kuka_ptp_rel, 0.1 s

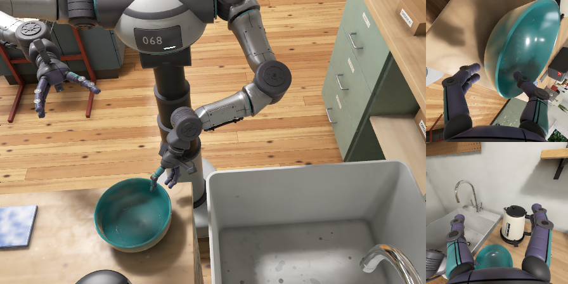R joints 140 64 54 128 22 28 -2, 404 -135 394, 87 48 -7, 48 -87 6, 83, tips 0 -50 96, 8 49 97, -8 49 97. L joints 65 24 95 97 47 55 32, 391 -17 73, 42 -42 -80, 54 -60 60, 43, tips 0 28 96, 8 -27 96, -8 -27 96. Torso joints 426. Camera 883 100 868, -61 2 -79, 6 100 -3

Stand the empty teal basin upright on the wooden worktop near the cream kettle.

R: PTP_REL {A1 -0.09, A2 0.04, A3 0.01, A4 0.01, A5 -0.12, A6 0.00, A7 0.04}
L: PTP_REL {A1 -2.05, A2 3.86, A3 2.55, A4 6.64, A5 -3.54, A6 0.88, A7 2.86}
L: GRIP(63.1)
L: SET_thumb({thumb_x 0.0, thumb_y 3.7, thumb_z 0.1})
L: SET_index({index_x 0.0, index_y -3.2, index_z -0.2})
L: SET_middle({middle_x 0.0, middle_y -3.3, middle_z 0.0})
